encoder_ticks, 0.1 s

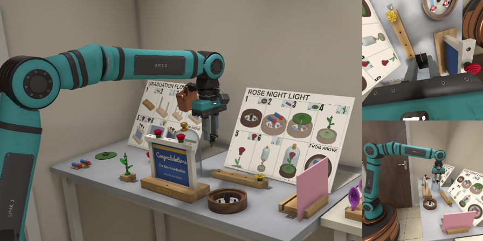R joints 7 14 85 2 81 -96, 801 -84 174, 1 3 -100, -100 2 0, 25. Camera -245 -1061 595, 67 70 -25, 71 -70 -9
2128,2213,3011,2070,2965,955,25

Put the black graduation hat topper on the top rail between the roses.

2095,2161,3025,2056,3005,973,22
